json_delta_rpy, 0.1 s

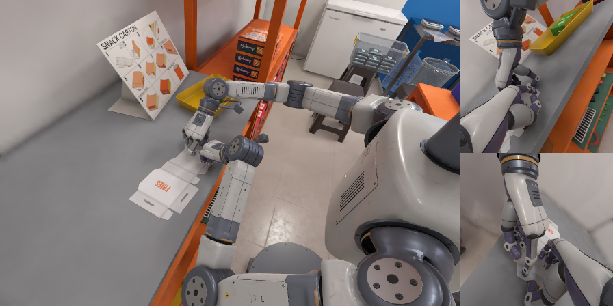R 569 -66 4, 0 6 -100, 1 100 6, 30, tips 16 16 107, 16 77 107, 6 43 74, -10 40 66, -22 39 59. L 493 -47 -1, 11 -5 -99, -92 36 -12, 0, tips 33 -78 95, 29 -111 120, 5 -40 64, -10 -37 59, -22 -38 55. Base. Camera 282 397 579, 24 -65 -72, -88 -45 11

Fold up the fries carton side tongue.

{"right": {"position": {"x": 0.5, "y": 1.9, "z": -1.5}, "grip": 0.30, "thumb": {"thumb_x": 0.4, "thumb_y": 1.0, "thumb_z": -1.0}}, "left": {"index": {"index_x": -0.3, "index_y": 1.3, "index_z": -0.4}}}
